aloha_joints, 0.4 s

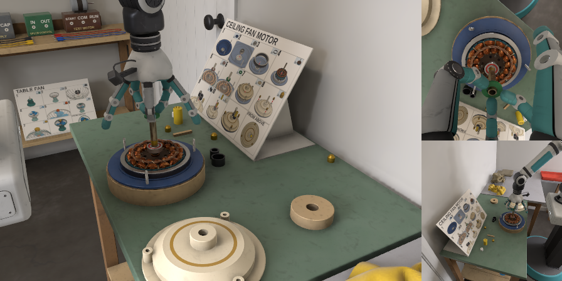R joints -20 7 129 1 43 -51, 427 139 156, 1 2 -100, 34 94 2, 26, tips 0 -21 132, 94 -30 143, 13 17 132, -12 17 132, -94 -31 143. Torso joints 661. Base. Camera 197 -640 511, 38 80 -46, 90 -43 -1
[-0.352, 0.120, 2.259, 0.019, 0.751, -0.888, 0.17, 0.000, -0.021, 0.132, 0.094, -0.030, 0.143, 0.013, 0.017, 0.132, -0.012, 0.017, 0.132, -0.094, -0.031, 0.143, 0.661, 0.000, 0.000, 0.000]

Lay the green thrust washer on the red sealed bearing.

[-0.352, 0.229, 2.283, 0.022, 0.618, -0.892, 0.07, 0.000, -0.018, 0.130, 0.094, -0.031, 0.143, 0.011, 0.016, 0.131, -0.011, 0.015, 0.131, -0.094, -0.031, 0.143, 0.661, 0.000, 0.000, 0.000]
